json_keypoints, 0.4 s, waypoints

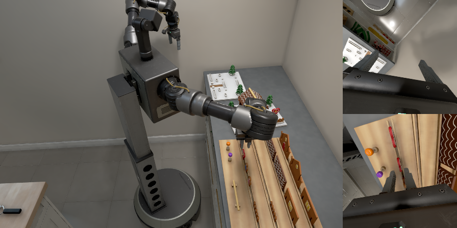R 360 -426 120, 0 0 -100, 86 -51 0, 24. L 440 455 334, 0 0 -100, 0 100 0, 110. Base. Camera -320 -1051 1189, 30 68 -67, 87 -48 -10
{"right": {"points": [360.0, -426.4, 240.0, 341.2, -414.5, 120.0, 379.2, -437.2, 120.0]}, "left": {"points": [440.1, 454.5, 453.5, 440.2, 519.6, 333.6, 440.2, 389.6, 333.5]}, "base": [0.0, 0.0, 0.000]}

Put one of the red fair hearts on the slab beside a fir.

{"right": {"points": [359.5, -424.5, 169.9, 340.6, -413.9, 49.8, 378.7, -436.4, 50.0]}, "left": {"points": [440.1, 454.6, 453.4, 440.2, 519.7, 333.5, 440.2, 389.7, 333.4]}}
